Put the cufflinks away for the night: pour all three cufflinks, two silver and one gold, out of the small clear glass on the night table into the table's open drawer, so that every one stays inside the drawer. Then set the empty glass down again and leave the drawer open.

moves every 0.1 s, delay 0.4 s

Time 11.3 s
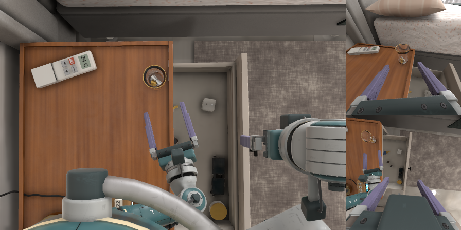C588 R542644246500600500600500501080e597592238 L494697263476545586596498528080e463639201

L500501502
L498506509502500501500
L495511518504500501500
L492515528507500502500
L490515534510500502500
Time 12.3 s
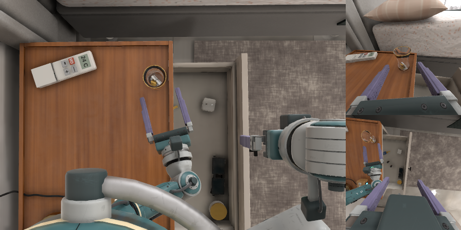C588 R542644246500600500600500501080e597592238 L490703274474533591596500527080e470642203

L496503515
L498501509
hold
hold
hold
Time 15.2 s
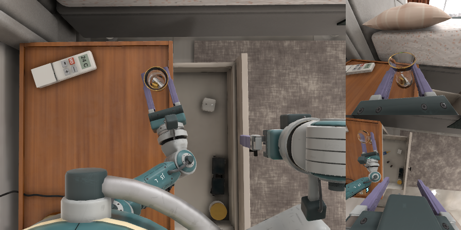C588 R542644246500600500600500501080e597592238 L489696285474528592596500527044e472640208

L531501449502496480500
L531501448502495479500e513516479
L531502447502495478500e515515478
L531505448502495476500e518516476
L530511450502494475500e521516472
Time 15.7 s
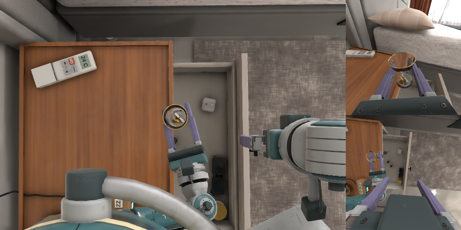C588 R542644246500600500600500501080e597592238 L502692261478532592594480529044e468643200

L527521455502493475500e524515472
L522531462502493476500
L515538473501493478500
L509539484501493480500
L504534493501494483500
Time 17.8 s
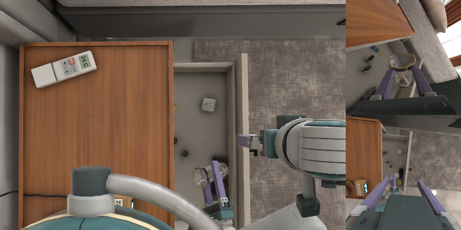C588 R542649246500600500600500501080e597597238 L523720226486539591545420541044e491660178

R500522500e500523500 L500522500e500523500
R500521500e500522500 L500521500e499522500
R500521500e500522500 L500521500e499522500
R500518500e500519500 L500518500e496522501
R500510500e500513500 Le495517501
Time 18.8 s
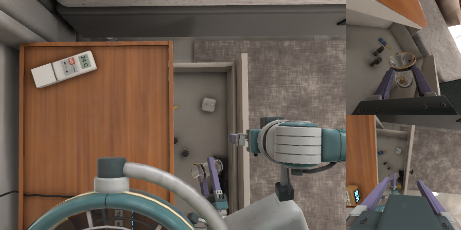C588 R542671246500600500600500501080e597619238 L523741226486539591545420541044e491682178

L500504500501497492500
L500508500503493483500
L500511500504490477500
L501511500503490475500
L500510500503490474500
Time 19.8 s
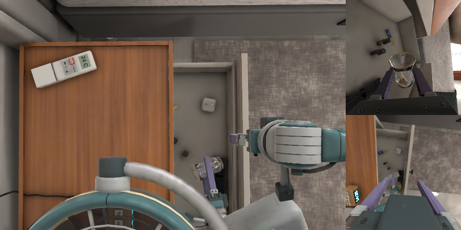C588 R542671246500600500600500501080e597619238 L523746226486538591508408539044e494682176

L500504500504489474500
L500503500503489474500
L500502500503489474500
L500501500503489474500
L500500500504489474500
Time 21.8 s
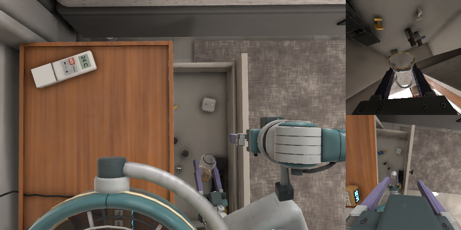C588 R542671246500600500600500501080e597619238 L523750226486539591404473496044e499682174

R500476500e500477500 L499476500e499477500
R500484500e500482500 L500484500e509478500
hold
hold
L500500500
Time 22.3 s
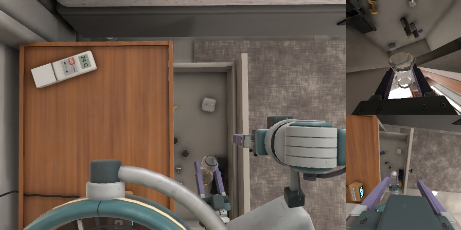C588 R542658246500600500600500501080e597606238 L523737226486539591404473496044e497670174

hold
hold
L500489504499504508500
L500478507498507518500
L498467510497511526500
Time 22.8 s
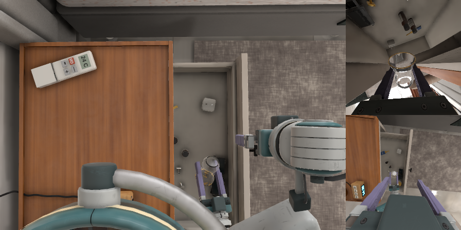C588 R543655246500600500600500501080e597603238 L523734226486539591404473496044e499666174

L497463511497512530500
L498460512496513532500
L498460512497513533500
L497460514497513533500
L495461515497513533500e484495516
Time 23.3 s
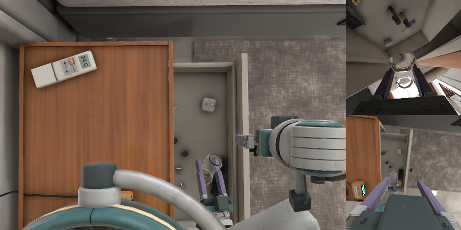C588 R542655246500600500600500501080e597603238 L523727228486539591411454505044e491666175

L493462519497512534500e485494520
L490465522497512534500
L487469526497511534500
L484474529497511534500
L482480532497510534500
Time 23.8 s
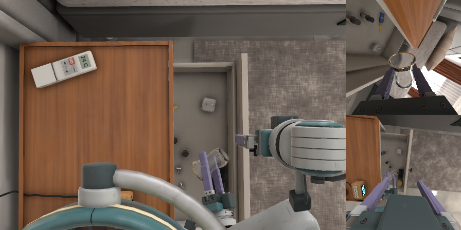C588 R542655246500600500600500501080e597603238 L521707235485538591455415528044e478663182

L479485534497510534500
L478491535496510533500e486485524
L477495535495510533500e486483524
L476497535495509534500e488483522
L476499534495509534500
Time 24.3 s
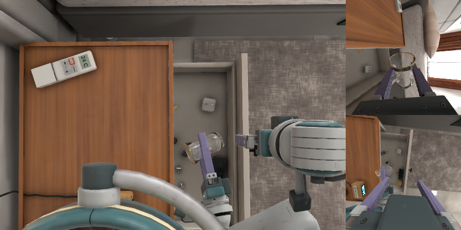C588 R542655246500600500600500501080e597603238 L515694247482535592507407537044e472660190

L477499534495509533500
L477499534494509533500
L476499534493509533500
L476500534493509533500
L476505534493508532500
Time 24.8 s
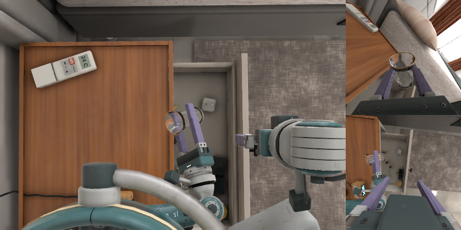C588 R542655246500600500600500501080e597603238 L504692264477531592561430538044e466652201

L478510533494508530500
L483521526495506522500
L488529517497503512500
L495530508498501504500
L499524502
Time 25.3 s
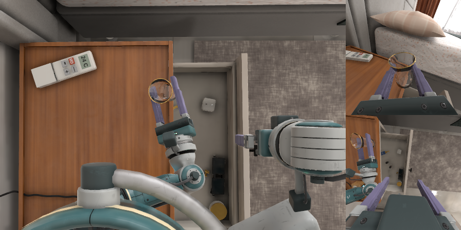C588 R542655246500600500600500501080e597603238 L492692281475528593592478532044e463645208

L501517499
L500511499
hold
L501502500
hold
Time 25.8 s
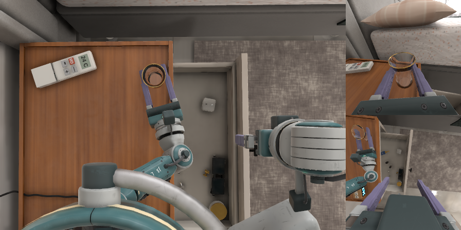C588 R543655246500600500600500501080e597603238 L486703289474527593596500527044e469648211

hold
hold
L501501500500500500536
hold
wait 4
L499499500
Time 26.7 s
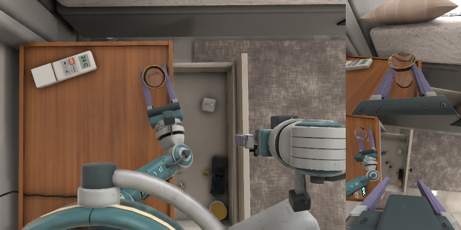C588 R542655246500600500600500501080e597603238 L486706289474527592596500527044e472649210

hold
hold
hold
L501500496e499498502
L503499489
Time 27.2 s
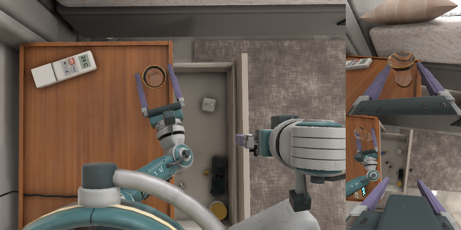C588 R542655246500600500600500501080e597603238 L486707288474528592596500527079e472649210

L505497480499500500500
L507496472498500499500
L509493466496500499500
L510488463495500499500
L510483465493500498500
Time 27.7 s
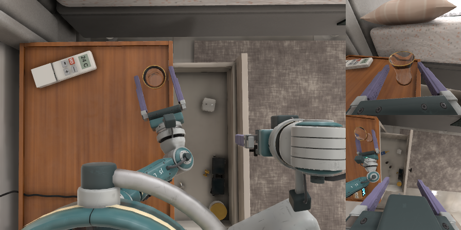C588 R542655246500600500600500501080e597603238 L487706286474528592596500527080e471649211

L509479468491500498500
L507478473491500498500
L506478477491500498500
L505481482492500498500
L504484486492500498500
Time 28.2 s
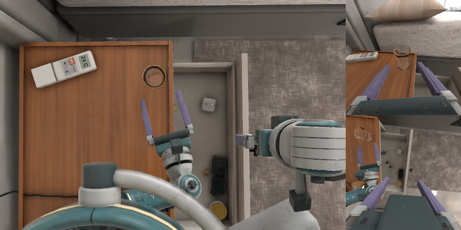C588 R542655246500600500600500501080e597603238 L492701269475536590596500527080e463647206

L503490490494500498500
hold
hold
L500500500
hold
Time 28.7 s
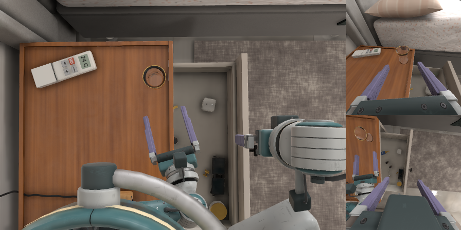C588 R542655246500600500600500501080e597603238 L494691260477550583596500527080e457642204

hold
hold
hold
hold
hold
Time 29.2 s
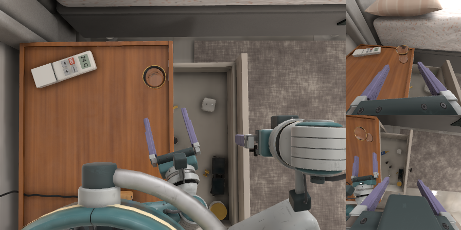C588 R542655246500600500600500501080e597603238 L495691259477552583596500527080e456642204

hold
hold
hold
hold
hold
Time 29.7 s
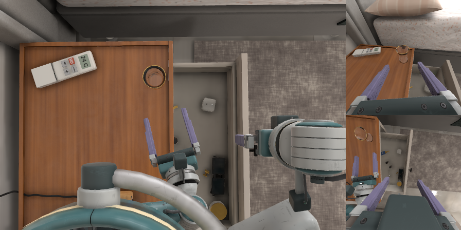C588 R542655246500600500600500501080e597603238 L495691259477552583596500527080e456642204

done
